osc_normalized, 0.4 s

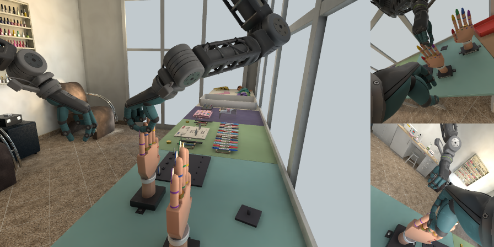R 1 3 233, 19 -7 -98, 87 47 14, 0, tips 18 38 106, 19 51 107, 7 45 63, -11 43 55. L 150 122 204, -1 -2 -100, 49 87 -2, 24, tips 15 -27 124, 24 -67 125, 6 -67 125, -10 -40 66. Camera -503 283 425, 72 -63 -28, -66 -75 2

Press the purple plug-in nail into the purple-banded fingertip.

[0.005, -0.013, -0.046, -0.009, -0.009, -0.001, 1.00, 0.000, 0.000, 0.000, 0.000, 0.000, 0.000, 0.000, 0.000, 0.000, 0.000, 0.000, 0.000, 0.000, 0.000, 0.000, 0.000, 0.000, 0.000, 0.49, 0.000, 0.000, 0.000, 0.000, 0.000, 0.000, 0.000, 0.000, 0.000, 0.000, 0.000, 0.000]
